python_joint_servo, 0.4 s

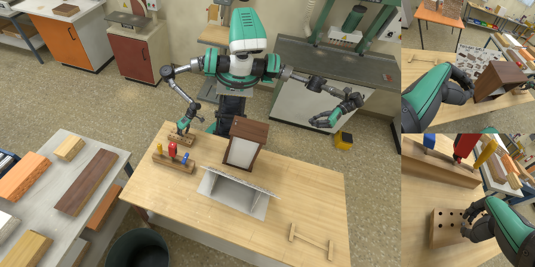R joints 55 74 -66 124 35 -88 99, 444 -332 79, 0 0 -100, 69 -72 0, 18, tips 15 31 124, 24 63 125, 6 63 125, -10 40 66, -21 39 59. L joints 84 71 -48 70 -55 87 -164, 509 375 409, -20 -77 -60, -98 18 10, 0, tips 16 -42 123, 23 -53 125, 6 -51 125, -10 -41 60, -22 -41 55. Torso joints 266. Base. Camera 1279 -151 1209, -60 -5 -80, -12 99 3
right.servo_j([0.955, 1.286, -1.158, 2.168, 0.613, -1.534, 1.723])
right.gripper.move(0.018)
right.move_thumb(0.015, 0.031, 0.124)
right.move_index(0.024, 0.063, 0.125)
right.move_middle(0.006, 0.063, 0.125)
right.move_ring(-0.010, 0.040, 0.066)
right.move_little(-0.021, 0.039, 0.059)
left.servo_j([1.472, 1.239, -0.841, 1.214, -0.966, 1.517, -2.858])
left.gripper.move(0.000)
left.move_thumb(0.016, -0.042, 0.123)
left.move_index(0.023, -0.053, 0.125)
left.move_middle(0.006, -0.051, 0.125)
left.move_ring(-0.010, -0.041, 0.060)
left.move_little(-0.022, -0.041, 0.055)
torso.move(0.266)
base.move(0.000, 0.000, 0.000)

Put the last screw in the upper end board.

right.servo_j([0.923, 1.281, -1.172, 2.130, 0.587, -1.481, 1.730])
right.gripper.move(0.017)
right.move_ring(-0.010, 0.040, 0.067)
left.move_thumb(0.016, -0.043, 0.123)
left.move_index(0.023, -0.052, 0.124)
left.move_middle(0.006, -0.050, 0.125)
left.move_little(-0.021, -0.040, 0.055)
